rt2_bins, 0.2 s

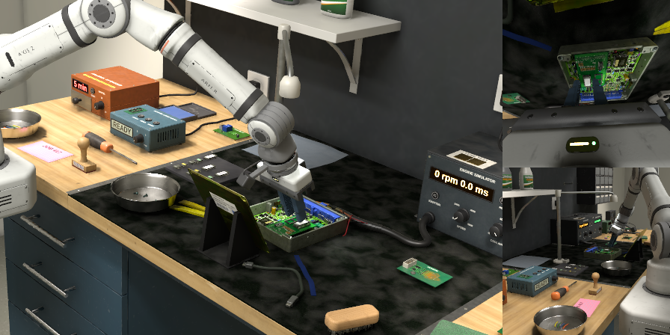R 468 -587 60, 39 -2 -92, 6 100 0, 23. Camera -702 -1599 796, 66 65 -38, 72 -69 6

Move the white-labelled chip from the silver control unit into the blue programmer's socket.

0 140 128 120 128 128 128 209
